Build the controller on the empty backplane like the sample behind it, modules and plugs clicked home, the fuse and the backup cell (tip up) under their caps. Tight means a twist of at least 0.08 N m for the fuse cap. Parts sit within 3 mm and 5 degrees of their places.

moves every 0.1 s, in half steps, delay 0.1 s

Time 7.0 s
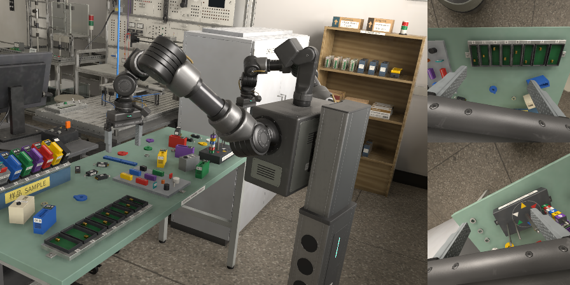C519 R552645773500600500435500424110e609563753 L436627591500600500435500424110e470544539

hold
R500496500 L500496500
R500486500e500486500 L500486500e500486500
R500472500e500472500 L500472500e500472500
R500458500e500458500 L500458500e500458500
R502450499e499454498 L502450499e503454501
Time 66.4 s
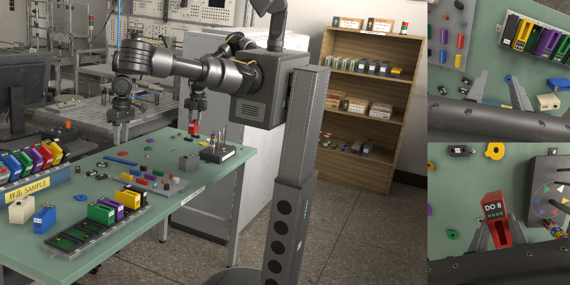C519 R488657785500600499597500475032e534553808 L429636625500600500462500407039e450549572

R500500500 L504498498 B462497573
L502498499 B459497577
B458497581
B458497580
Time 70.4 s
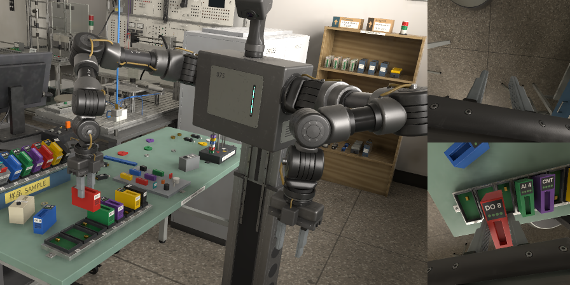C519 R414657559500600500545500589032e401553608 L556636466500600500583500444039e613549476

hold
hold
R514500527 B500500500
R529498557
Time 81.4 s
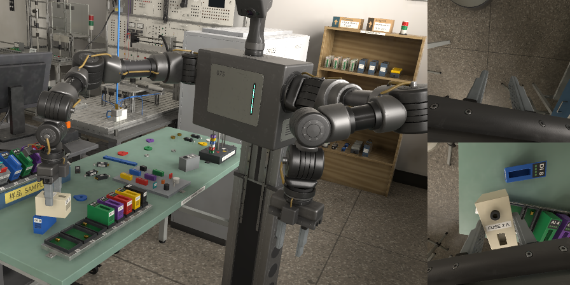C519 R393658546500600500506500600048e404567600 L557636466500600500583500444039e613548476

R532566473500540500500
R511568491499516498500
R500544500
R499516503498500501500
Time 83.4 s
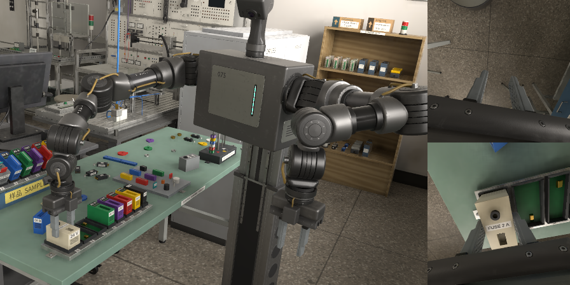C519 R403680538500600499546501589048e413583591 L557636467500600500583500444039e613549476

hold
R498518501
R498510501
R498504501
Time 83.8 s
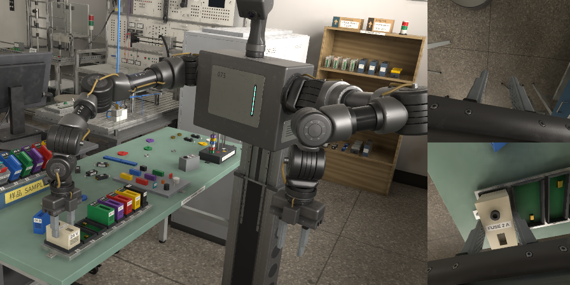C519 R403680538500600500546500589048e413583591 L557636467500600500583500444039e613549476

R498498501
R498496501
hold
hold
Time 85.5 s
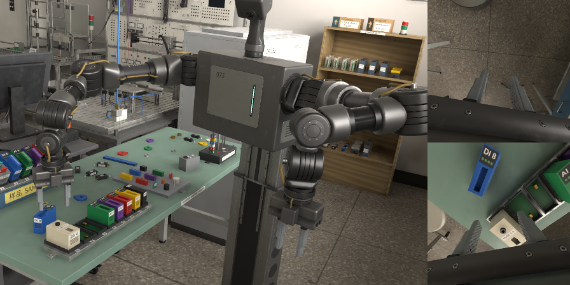C519 R392666550500600500585500552066e401573606 L557636466500600500583500444039e613549476

R443512569500586500500e475506557
R453522556500570500500e484508542
R467528539500548500500
R485520520500524500500
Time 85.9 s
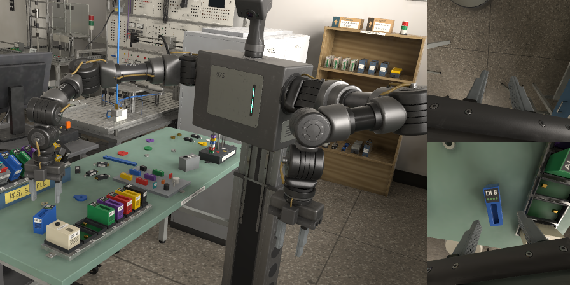C519 R380669565500600500600500493066e396574617 L556636467500600500583500444039e613549476

R494508507
R500500500
R500500500501500502500
hold
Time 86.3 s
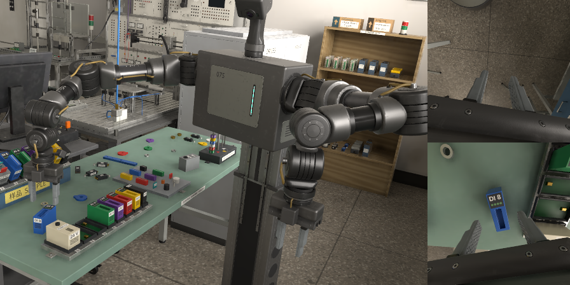C519 R378671566500600500599500486066e396576619 L557636466500600500583500444039e613549476

hold
R502516499
R502534499499498498484
R502546499
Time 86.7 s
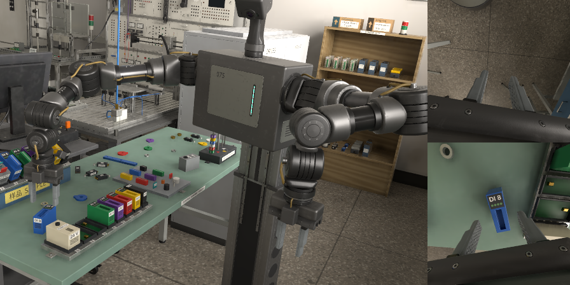C519 R379673567500600500599500486066e396577619 L557636467500600500583500444039e613549476

R500544500500500500500
R498540501
R500536500
R500522500
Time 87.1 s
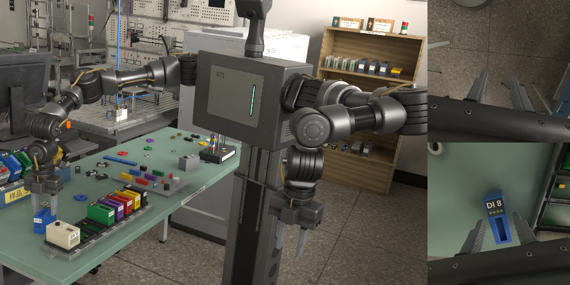C519 R378680566500600500599500486050e398582617 L556636466500600500583500444039e613549476

R500508500
hold
R500498500500500500473
hold
hold
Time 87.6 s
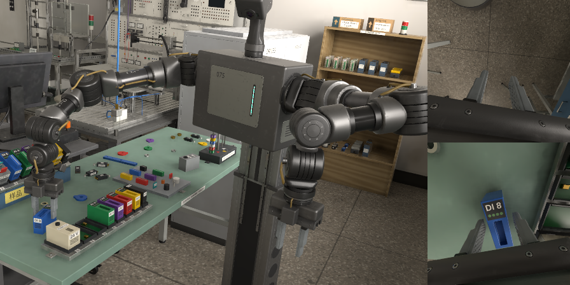C519 R378683566500600500599500486050e398584616 L557636466500600500583500444039e613549476

hold
hold
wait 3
R500474500
R500444500
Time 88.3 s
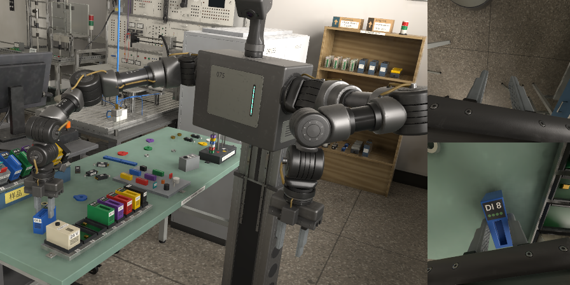C519 R378683566500600500599500486032e398584616 L557636466500600500583500444039e613549476

R502410499500498500500
R513396501500490500500
R539402498500464500500e486422517
R568424496500436500500e492422512
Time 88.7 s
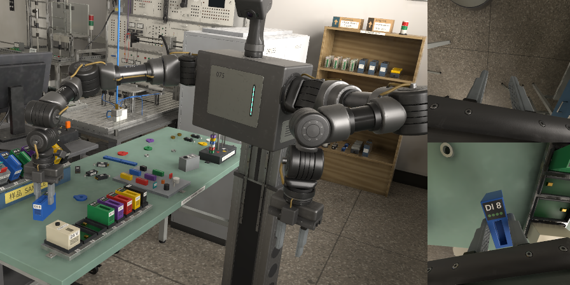C519 R379671566500600500599500487032e396575620 L556636466500600500583500444039e613549476

R591456497502416499500e498444501
R601478497502408499500e502472495
R601494495502406499500e504486485
R599504496501408497500e507488477
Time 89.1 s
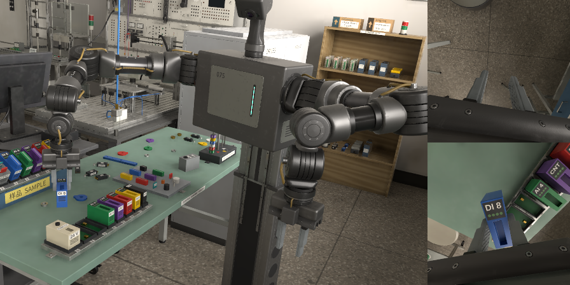C519 R393658566499600500595501533032e395564621 L557636466500600500583500444039e613549476

R592514496499414498500
R582524497499426498500
R550546500500454500500
R520560500
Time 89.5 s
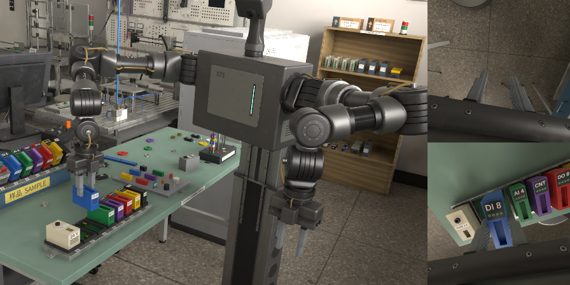C519 R414660565500600500553500585032e396563616 L557636466500600500583500444039e613549476

R500566500500498500500
R498560501
R500536500
R501512502
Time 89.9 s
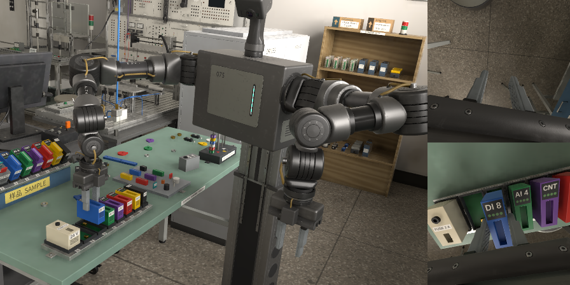C519 R416672564500600500546500589032e398572613 L556636466500600500583500444039e613549476

R500498500
hold
hold
R500510500
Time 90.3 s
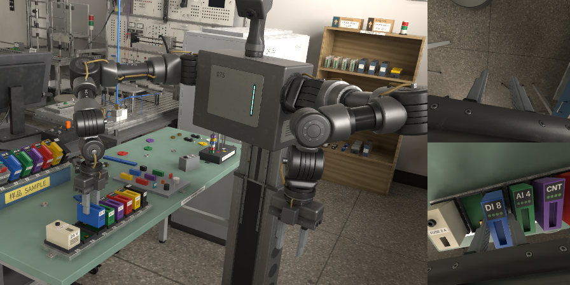C519 R417674565500600500546500589032e398573613 L557636466500600500583500444039e613549476

R500520500499500498500
R500524500
R500522500
R502520499
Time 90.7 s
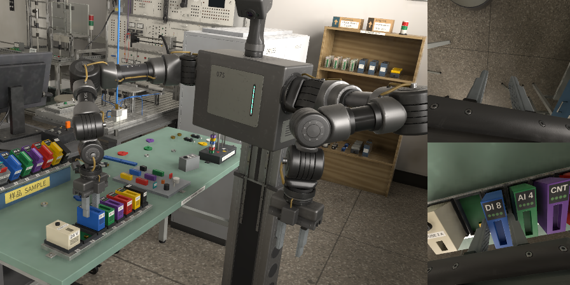C519 R416677564501600500546500589032e398575613 L557636466500600500583500444039e613549476

R500524500
R500528500
R500534500
R500534500
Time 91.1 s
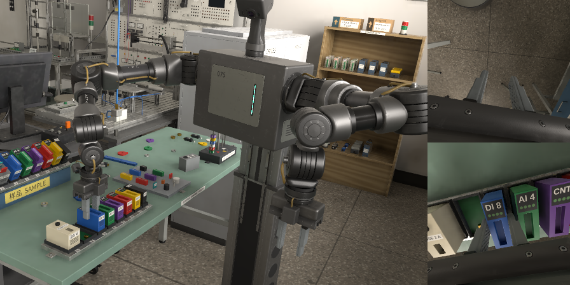C519 R416679565500600500546500589032e399577613 L557636467500600500583500444039e613549476

hold
hold
R500518500
R500512500
R500504500
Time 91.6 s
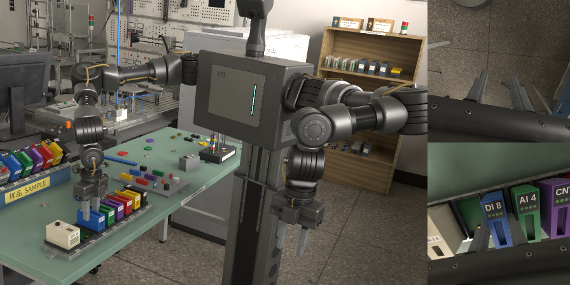C519 R416680565500600500546500589032e399577612 L557636467500600500583500444039e613549476

R500498500
hold
hold
hold
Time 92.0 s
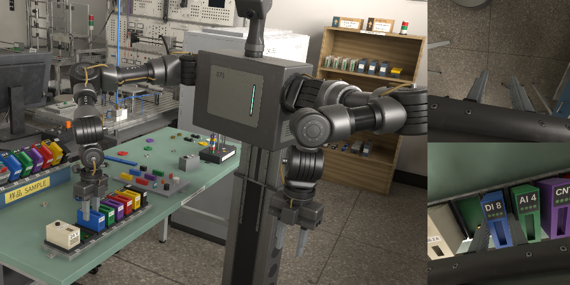C519 R416680565500600500546500589032e399577613 L557636466500600500583500444039e613549476

R500498500499500498510 L473510518500518500540
R500500500499500498507 L443524538500538500540
L412534558500558500540
R500496500 L400538566500566500533
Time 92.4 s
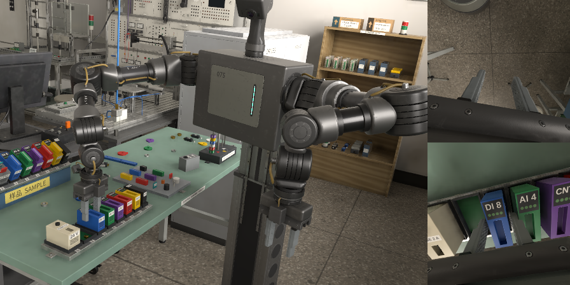C519 R417680564500600500546500589040e398577613 L549639471500600500572500431056e608549474

R500478500 L392542572500572500500e372506482
R498456501 L390544573500574500500e366508489
R491432509 L392542572500574500500e366514498
R482414519 L392542572501572502500e364522510
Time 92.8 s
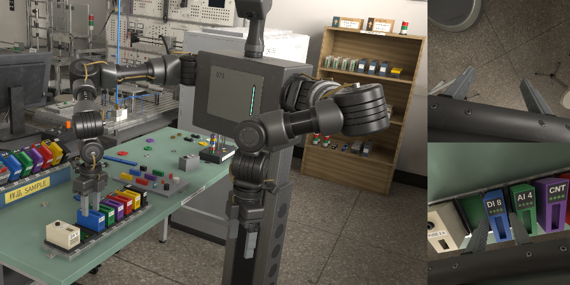C519 R416676565501600499546500589039e398575614 L531646484501600500536500407082e583550471

R468398532 L393542574501572502500
R460392539503500501500 L393542574501572502500
R454386544e488408558 L390540573500574500500
R456392544e495406557 L392542572500572500500
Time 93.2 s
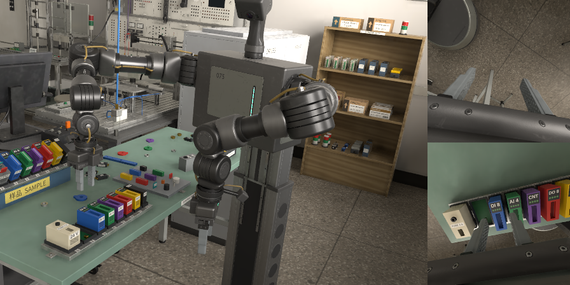C519 R410653571500600500546500589039e394562623 L506656500500600500479500402082e556555474

R462408537e500418550 L394542571499572503500
R474432529e505438535 L397542569499570503500
R485460515e504460520 L408536560501562502500
R493486505e502484505 L427528548500548500500
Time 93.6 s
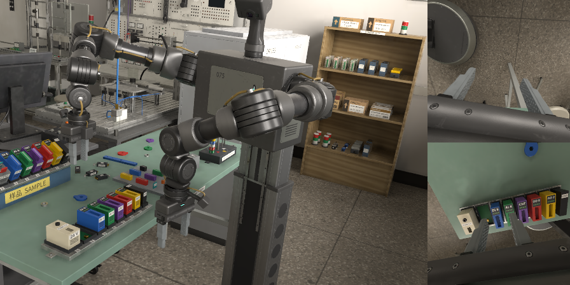C519 R403636578500600500546500589039e394546633 L485664515500600500435500424082e531561486

Re500500500 L457518527500528500500
hold
hold
L504498498501500502500
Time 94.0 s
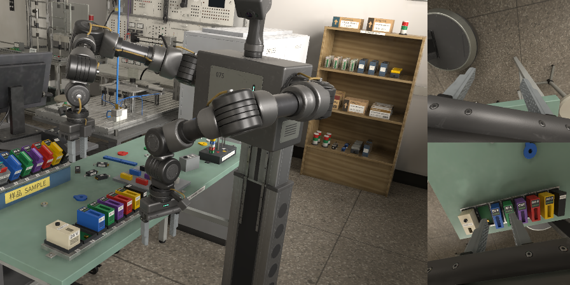C519 R402636578500600500546500589039e394544634 L477668520501600500422501437082e520564493

hold
hold
L498500501 B497500496
B490500485
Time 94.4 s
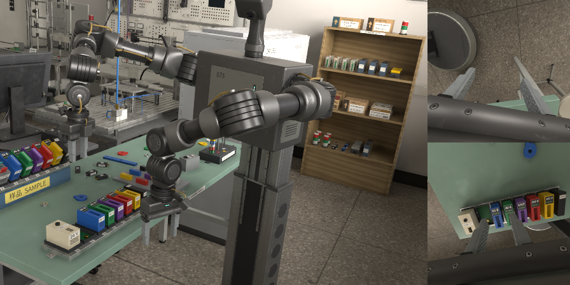C519 R402636578500600500546500589039e394544634 L477667520500600500422500437082e521564493

B479501469
R504496509 B468501453
R504496514 L502494510 B459502441
R503496512 B453503431
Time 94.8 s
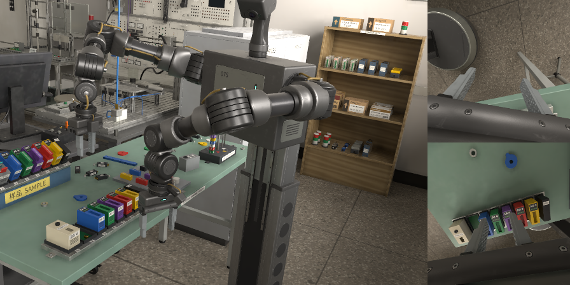C519 R405636599500600501554499584039e401544651 L474668533500600501417501445082e516564501

L500498504 B450503426
L500500500 B449503427
B452503432
B458503439
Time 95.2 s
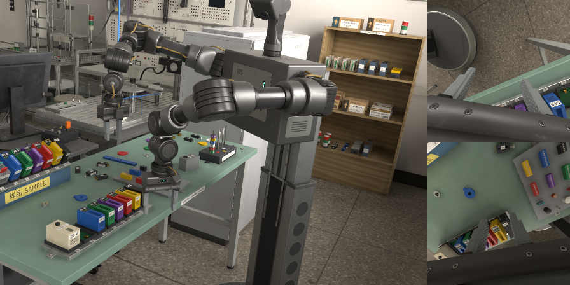C519 R419636644500600500571500571039e425544694 L473667565500600500407500463082e507564523

B466502451
L498502496 B476501467
R496502491 L497504493 B487501483
B496500492
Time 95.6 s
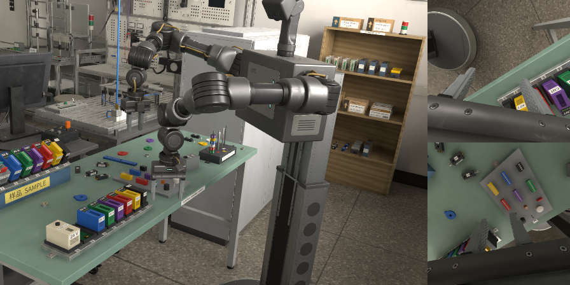C519 R433635670500600500579500561039e448544722 L476667585500600500403500476082e503564541

R496502491 L499504492 B500500490
L498502496500500500500 B501500479
B500500467
R502500510 B500500456
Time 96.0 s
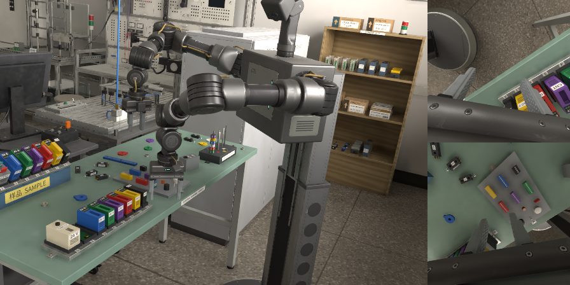C519 R433636672500600501581499559039e451544726 L474668586500600501402500478082e501564543

L501498506 B500500448
B500500441
R499500498 B500500434
L500500500 B500500427
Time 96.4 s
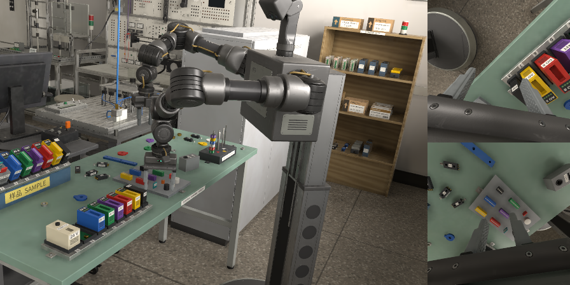C519 R439636694500600500588500547039e464544744 L467667603500600500400500492082e487564556

B500500422
B500500419
B500500416
B500500415
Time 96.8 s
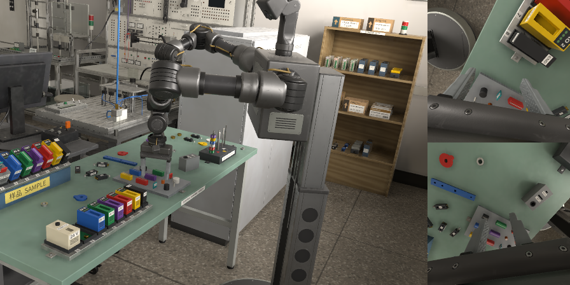C519 R452636723500600500596500526039e488544767 L460667629500600500401500514082e470564578

R502498499 B500500416
B500500418
B500500422
B500500426
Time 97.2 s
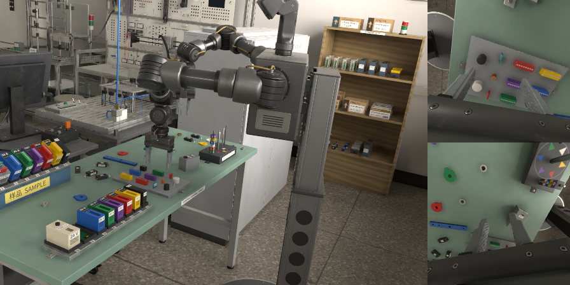C519 R478636755500600500600500500039e520544786 L460667661500600500408500540082e457564607

R499500498 B500500431
B500500439
B500500448
B500500457
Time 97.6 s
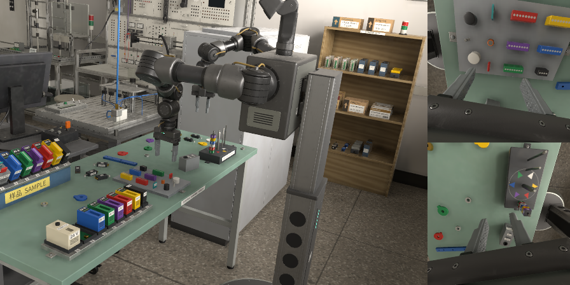C519 R498636771500600500598500482039e549544795 L464667682500600500417500555082e452564632

L498500496 B500500466
R498500496 B500500477
R497500497 B500500488
L498500496
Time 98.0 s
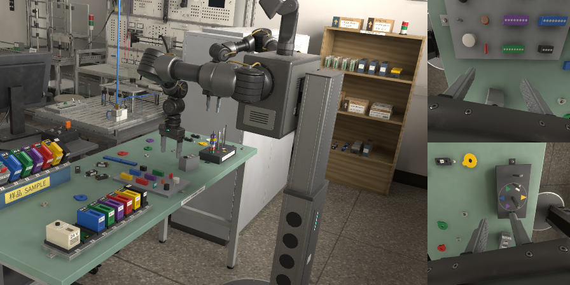C519 R512636779500600500596500472039e564544797 L469667694500600500423500564082e451564646

R497498497
hold
hold
hold
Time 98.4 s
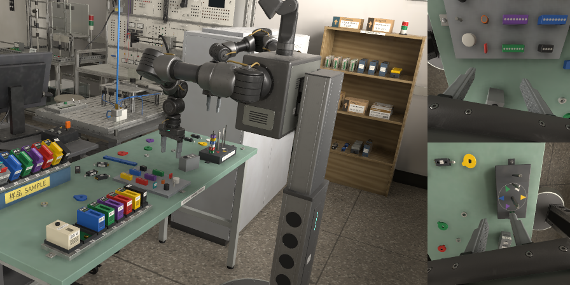C519 R512636778500600500596500472039e565544797 L469667694500600500423500564082e451564646

L513492520
L530484544
L549484572500502500500
L562492591
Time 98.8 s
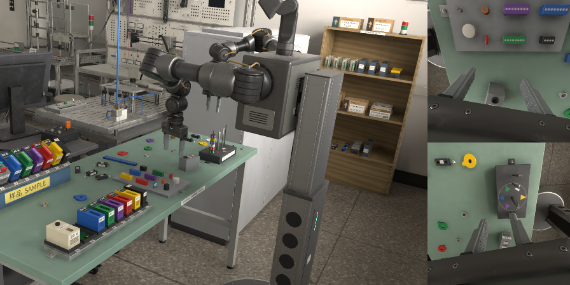C519 R512636778500600500596500472039e565544797 L472665699500600500423500564082e453564650

L569502601500502500500
L567510597500502500500e580514587
L553522575
L535528550
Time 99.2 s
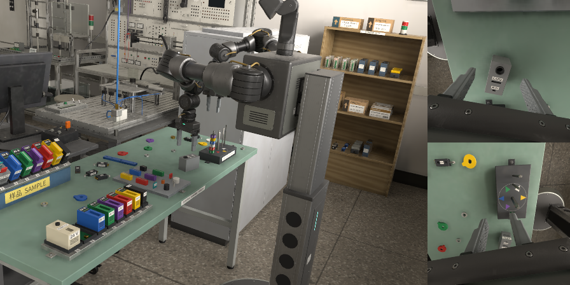C519 R512636779500600500596500472039e565544797 L485666719500600500424500565082e466566666

L515522524
hold
hold
hold
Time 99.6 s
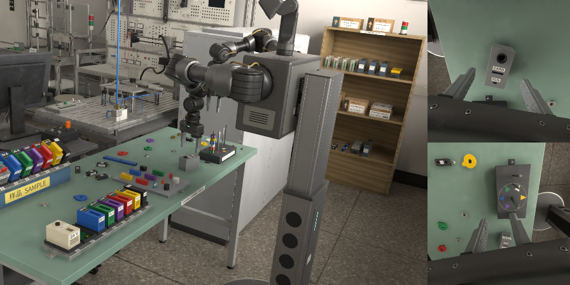C519 R512636779500600500596500472039e565544797 L489670724500600500424500565082e474570673

hold
L502518499
L502538499500500500484
L502548499
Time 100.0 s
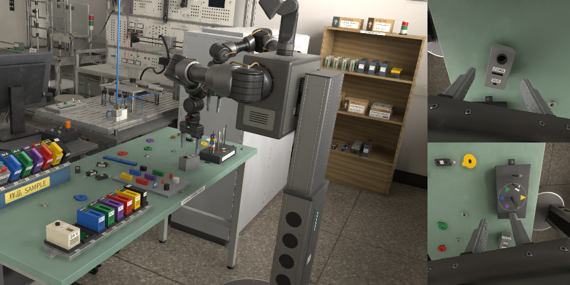C519 R512636779500600500596500472039e565544797 L489672723500600500424500565082e474570672

L500546500e506550499
L500542500
L499538498
L500522500
